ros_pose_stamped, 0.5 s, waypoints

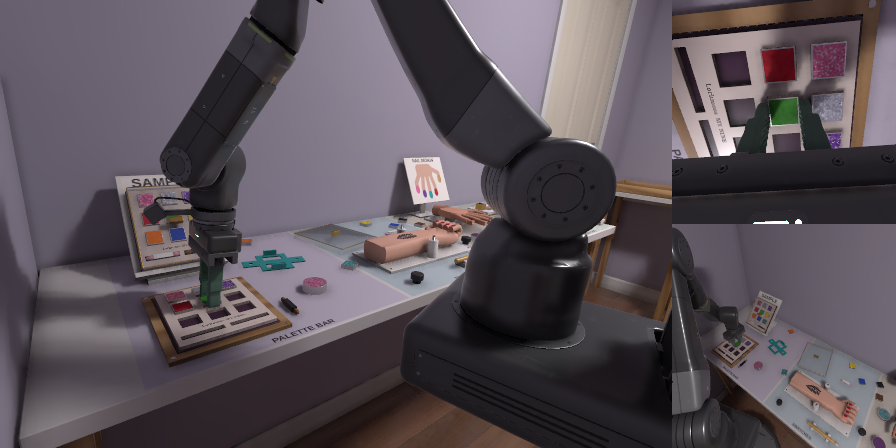R 497 186 26, 3 8 -100, 95 -30 0, 29. Base. Camera 3 514 318, 56 -78 -27, -80 -59 5
pose: {position: {x: 0.4967, y: 0.1863, z: 0.0263}, orientation: {x: -0.805, y: -0.592, z: -0.035, w: 0.026}}
gripper: {position: 0.0289}
base: {forward: 0.0000, left: 0.0000, turn_left: 0.000}

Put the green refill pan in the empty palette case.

pose: {position: {x: 0.4965, y: 0.1864, z: 0.0255}, orientation: {x: -0.805, y: -0.592, z: -0.035, w: 0.027}}
gripper: {position: 0.0439}
base: {forward: 0.0000, left: -0.0001, turn_left: 0.000}
